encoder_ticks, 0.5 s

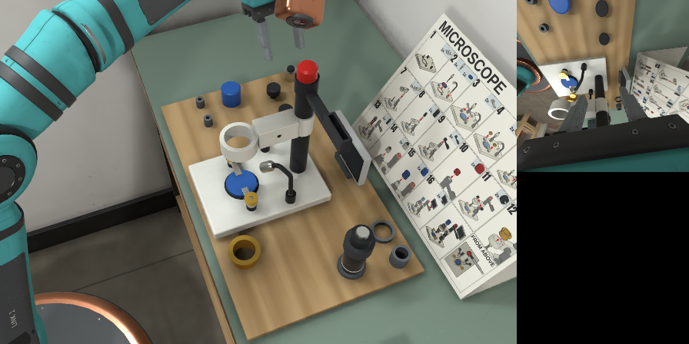R joints -42 13 75 -20 100 110, 630 413 242, 12 -34 -93, 94 34 0, 55. Camera 488 -284 864, 8 57 -82, 99 -14 -1
1570,2198,2898,1825,3182,3302,55

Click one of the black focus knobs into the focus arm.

1503,2182,3091,1676,2932,3139,55
